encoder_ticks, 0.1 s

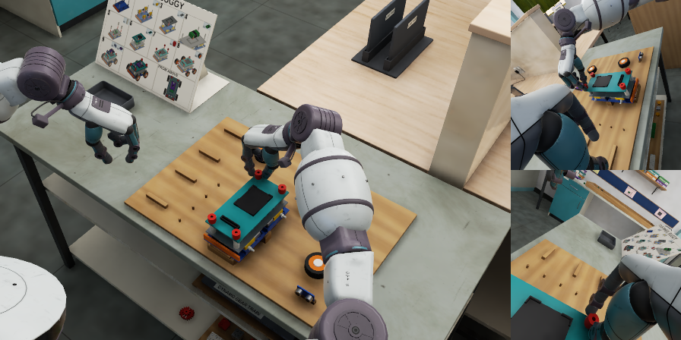R joints 129 25 -75 72 113 -71 -43, 877 42 892, -1 11 -99, 5 99 11, 1, tips 14 41 154, 32 69 156, 9 56 87. L joints 149 72 -82 119 105 -73 5, 643 261 991, -1 2 -100, -69 72 2, 14, tips 21 -34 153, 23 -82 155, 9 -55 93. Torso joints 198. Base. Camera 111 -545 1905, 54 42 -72, 61 -79 0
3519,2331,1192,2863,3338,1241,1563,1,14,41,154,32,69,156,9,56,87,3741,2865,1110,3406,3239,1219,2100,14,21,-34,153,23,-82,155,9,-55,93,198,0,0,2048

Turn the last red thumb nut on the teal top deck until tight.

3519,2332,1193,2863,3338,1241,1564,0,25,49,151,27,60,152,9,56,86,3741,2865,1110,3406,3239,1219,2100,14,21,-34,153,23,-83,155,9,-55,93,198,0,0,2048
